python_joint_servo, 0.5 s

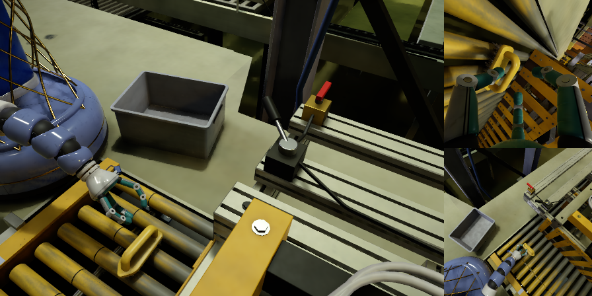R joints -18 -4 3 24 -19 -11 31, 667 -114 180, 81 2 -58, 58 0 81, 55, tips 0 -35 147, 31 18 147, -30 18 146. Torso joints 168. Camera 1136 -443 935, -36 63 -69, 86 52 2
arm.servo_j([-0.306, -0.066, 0.045, 0.421, -0.331, -0.200, 0.541])
arm.gripper.move(0.055)
arm.move_thumb(0.000, -0.035, 0.147)
arm.move_index(0.031, 0.018, 0.147)
arm.move_middle(-0.030, 0.018, 0.146)
torso.move(0.168)

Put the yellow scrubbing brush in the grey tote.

arm.servo_j([-0.304, -0.068, 0.049, 0.417, -0.344, -0.195, 0.551])
arm.move_thumb(0.000, -0.036, 0.147)
